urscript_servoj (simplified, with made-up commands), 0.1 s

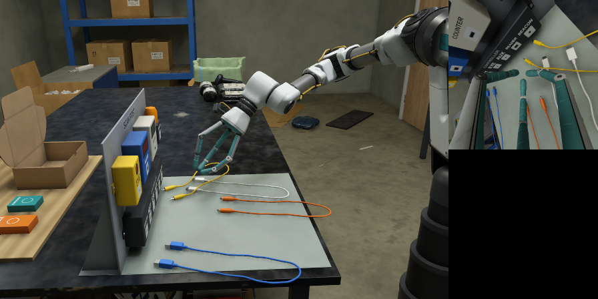R joints 52 64 -73 124 38 -47 -139, 619 -178 93, 59 34 -73, -63 -36 -68, 17, tips 0 -18 199, 11 7 200, -11 7 200. Torso joints 348. Camera 453 831 541, 9 -93 -36, -100 -9 -2
servoj([0.9034, 1.1130, -1.2747, 2.1667, 0.6560, -0.8270, -2.4196])
rq_move(231)
set_thumb([0.000, -0.018, 0.199])
set_index([0.011, 0.007, 0.200])
set_middle([-0.011, 0.007, 0.200])
set_torso([0.348])

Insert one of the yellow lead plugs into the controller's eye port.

servoj([0.8829, 1.1222, -1.3102, 2.0442, 0.7199, -0.6408, -2.5948])
set_index([0.012, 0.007, 0.200])
set_middle([-0.012, 0.007, 0.200])
